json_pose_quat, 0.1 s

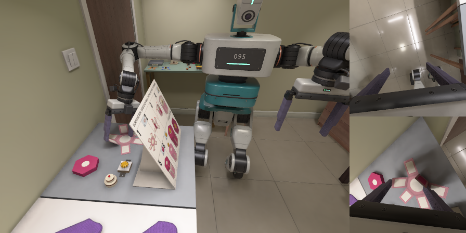R 439 -488 35, 31 -19 -93, -79 49 -36, 109. L 426 199 172, 0 0 -100, 0 -100 0, 128. Base. Camera 943 -115 512, -82 -19 -55, -22 98 -1
{"right": {"position": [0.439, -0.488, 0.035], "rotation": [0.089, -0.476, 0.860, -0.161], "gripper": 0.109}, "left": {"position": [0.426, 0.199, 0.172], "rotation": [0.001, 1.000, 0.000, 0.000], "gripper": 0.128}, "base": [0.000, 0.000, 0.000]}

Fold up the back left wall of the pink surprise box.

{"right": {"position": [0.438, -0.488, 0.026], "rotation": [0.094, -0.471, 0.860, -0.169], "gripper": 0.106}, "left": {"position": [0.427, 0.198, 0.171], "rotation": [0.000, 1.000, 0.000, 0.000]}}
